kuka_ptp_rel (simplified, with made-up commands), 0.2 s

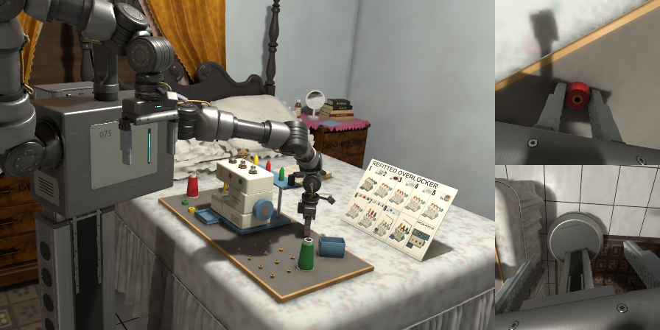R joints 163 15 -122 119 -44 56 -162, 373 -110 1222, 0 0 -100, 0 -100 0, 110. L joints 80 51 135 61 53 11 5, 277 766 717, 0 0 -100, 55 -84 0, 29. Torso joints 705. Base. Camera 1148 -764 1529, -58 75 -30, 77 63 7

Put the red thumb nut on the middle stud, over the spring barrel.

R: PTP_REL {A1 0.02, A2 0.09, A3 -0.05, A4 0.05, A5 -0.01, A6 -0.01, A7 -0.07}
L: PTP_REL {A1 1.05, A2 -0.35, A3 -1.64, A4 0.93, A5 0.79, A6 -0.29, A7 -0.06}
L: GRIP(0.0)
